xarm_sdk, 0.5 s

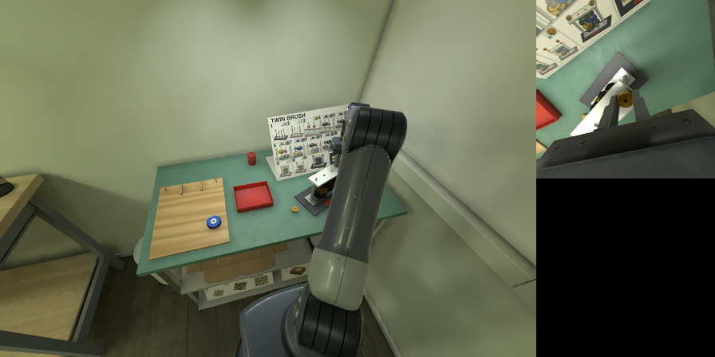R 538 -332 983, 0 0 -100, -21 -98 0, 25. Base. Head -16 46. Camera 19 130 1543, 67 -19 -72, -28 -96 0
arm.set_servo_cartesian([538.4, -332.3, 982.7, 179.9, 0.2, -12.0])
arm.set_gripper_position(196)
base.move(0.0, 0.0, 0.0)
head.move(-16.0, 46.0)

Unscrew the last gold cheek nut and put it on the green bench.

arm.set_servo_cartesian([538.7, -331.6, 983.7, 180.4, -0.4, 54.4])
arm.set_gripper_position(126)
base.move(0.0, -0.1, 0.0)
head.move(-16.1, 45.9)
